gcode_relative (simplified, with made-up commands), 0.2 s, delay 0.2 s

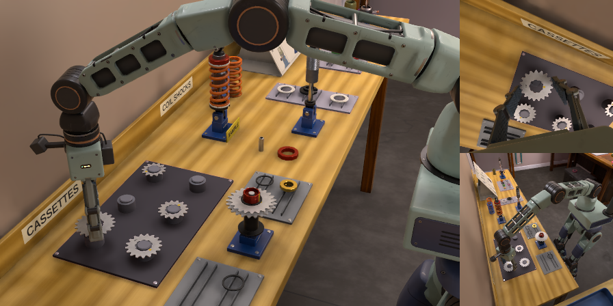R 680 158 63, 1 0 -100, 59 -81 1, 78. Base. Camera 68 949 806, 32 -79 -53, -93 -38 0

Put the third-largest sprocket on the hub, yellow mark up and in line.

G91 G1 X-35.2 Y-14.4 Z15.6 A-0.1 B0.0 C-14.1 S72.5
